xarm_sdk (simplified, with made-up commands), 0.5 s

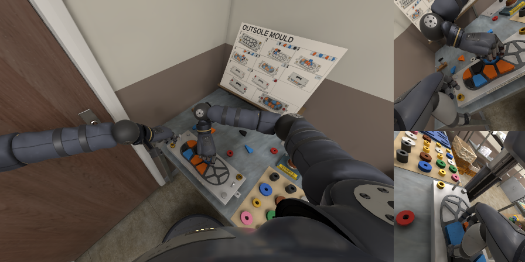R 395 -147 50, -3 -1 -100, -100 7 3, 39, tips 15 7 125, 15 79 125, 7 45 64, -10 42 58, -22 41 52. L 454 26 119, 0 0 -100, -56 83 0, 39, tips 15 -10 124, 15 -83 126, 6 -43 74, -10 -41 65, -21 -39 59. Base. Head -14 52. Camera 123 -18 629, 60 -15 -79, -25 -97 0
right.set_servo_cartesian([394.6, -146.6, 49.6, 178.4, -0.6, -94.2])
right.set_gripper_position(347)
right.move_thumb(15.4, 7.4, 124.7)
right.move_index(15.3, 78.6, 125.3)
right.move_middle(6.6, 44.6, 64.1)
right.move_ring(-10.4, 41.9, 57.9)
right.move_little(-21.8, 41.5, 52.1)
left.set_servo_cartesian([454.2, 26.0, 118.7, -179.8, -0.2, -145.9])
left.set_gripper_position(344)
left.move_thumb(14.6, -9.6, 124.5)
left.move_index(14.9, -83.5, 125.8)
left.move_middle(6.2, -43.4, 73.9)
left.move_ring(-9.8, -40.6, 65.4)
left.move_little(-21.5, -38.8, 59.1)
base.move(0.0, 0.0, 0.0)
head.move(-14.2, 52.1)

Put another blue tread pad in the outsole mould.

right.set_servo_cartesian([392.1, -147.6, 63.7, 178.4, -0.7, -94.2])
right.set_gripper_position(448)
right.move_thumb(15.5, -1.6, 124.7)
right.move_index(15.2, 90.0, 125.4)
right.move_middle(6.6, 44.6, 66.1)
right.move_ring(-10.4, 40.9, 59.9)
right.move_little(-21.3, 41.1, 52.3)
left.set_servo_cartesian([502.2, -23.9, 126.6, -179.8, 6.5, -160.3])
left.set_gripper_position(382)
left.move_thumb(14.6, -6.9, 124.4)
left.move_index(14.9, -86.9, 125.8)
left.move_middle(6.2, -43.4, 74.0)
left.move_ring(-9.9, -40.6, 64.7)
left.move_little(-21.4, -39.2, 58.7)
head.move(-14.1, 52.0)
